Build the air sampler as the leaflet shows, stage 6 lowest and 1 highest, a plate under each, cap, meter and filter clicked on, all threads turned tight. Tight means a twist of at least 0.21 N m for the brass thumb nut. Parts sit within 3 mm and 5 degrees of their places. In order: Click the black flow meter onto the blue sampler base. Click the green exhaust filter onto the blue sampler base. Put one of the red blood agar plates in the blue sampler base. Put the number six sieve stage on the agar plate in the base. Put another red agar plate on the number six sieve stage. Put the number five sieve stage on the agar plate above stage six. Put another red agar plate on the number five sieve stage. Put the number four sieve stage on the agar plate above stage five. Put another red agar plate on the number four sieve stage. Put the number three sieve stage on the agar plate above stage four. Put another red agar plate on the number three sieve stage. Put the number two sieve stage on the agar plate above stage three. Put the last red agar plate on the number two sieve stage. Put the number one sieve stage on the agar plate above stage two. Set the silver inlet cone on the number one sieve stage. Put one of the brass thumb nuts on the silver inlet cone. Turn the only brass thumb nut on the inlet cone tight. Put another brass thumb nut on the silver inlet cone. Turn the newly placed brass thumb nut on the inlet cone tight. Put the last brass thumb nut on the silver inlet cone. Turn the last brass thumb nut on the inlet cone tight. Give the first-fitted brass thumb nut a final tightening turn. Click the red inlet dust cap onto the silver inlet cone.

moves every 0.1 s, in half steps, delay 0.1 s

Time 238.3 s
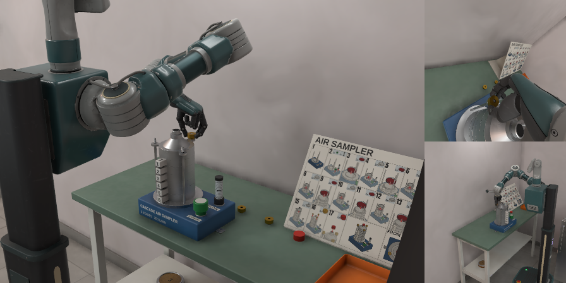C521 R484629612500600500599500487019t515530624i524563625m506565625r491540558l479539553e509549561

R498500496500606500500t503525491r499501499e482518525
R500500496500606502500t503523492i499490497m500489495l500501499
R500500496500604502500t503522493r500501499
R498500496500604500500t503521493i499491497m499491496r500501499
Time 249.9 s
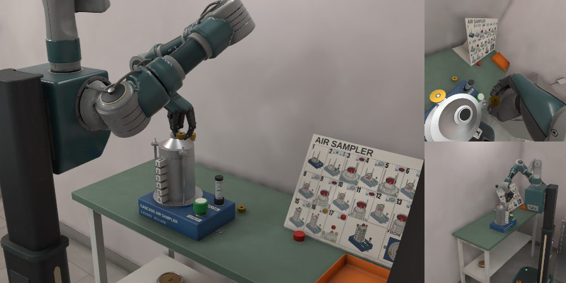C521 R477618582500600501586500448020t516531624i524564625m506567625r490543556l478542551e510534549

R500508504t499509497
R500508504498498500500m500493497
R498510502498498500500
R498510502t500511497m500492497
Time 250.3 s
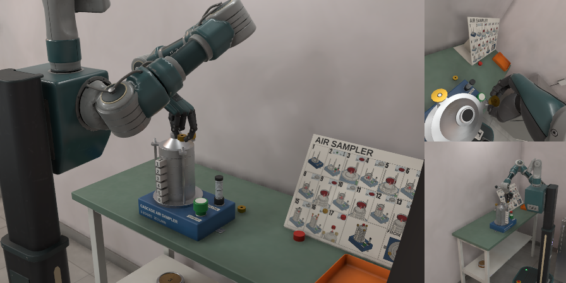C521 R478621583499600499587500450020t515530624i523564625m506566625r490543556l478542551e511535550

R498510502t500512497i500497499
R498510500t500513496m500491497
R498510500i499496499
R498510500
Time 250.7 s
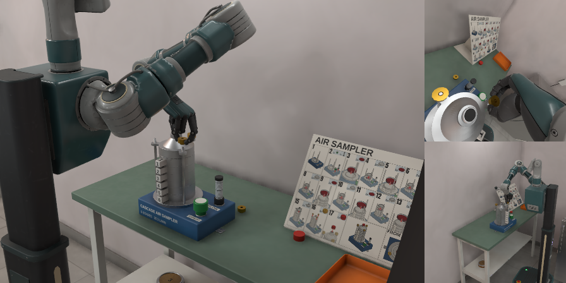C521 R478623583499600499587500450020t515531624i524564625m506567625r490543556l478542551e511537551

R496510500
R496510498
R498510498
R498510498
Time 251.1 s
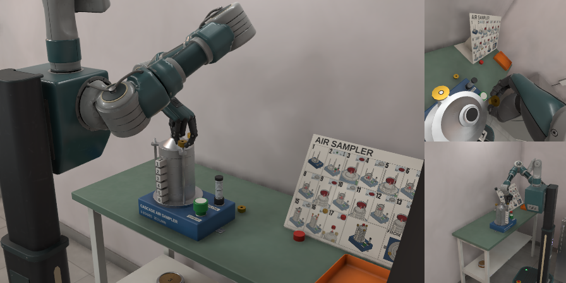C521 R478625583499600499586500450020t515531624i523564625m506567625r490543556l478542551e511538552

R496510500
R496510500
R496510500
R498510500
